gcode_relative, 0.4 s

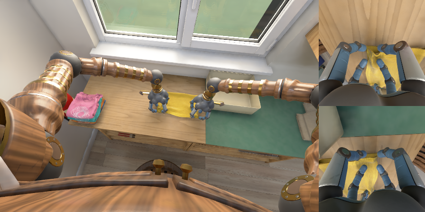R 556 -183 873, -15 10 -98, -69 70 18, 52, tips 0 -35 179, 36 0 179, 0 36 179, -36 0 178. L 561 80 874, -16 -10 -98, 69 70 -18, 53, tips 0 36 178, 36 0 179, 0 -36 178, -36 0 179. Base. Camera 102 9 1772, 46 7 -88, 15 -99 0

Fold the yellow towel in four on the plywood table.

T1 G91 G1 X0.0 Y-0.1 Z10.8 A0.0 B0.0 C0.0 S51.6
T2 G91 G1 X0.3 Y0.2 Z10.9 A0.0 B0.0 C0.0 S52.3
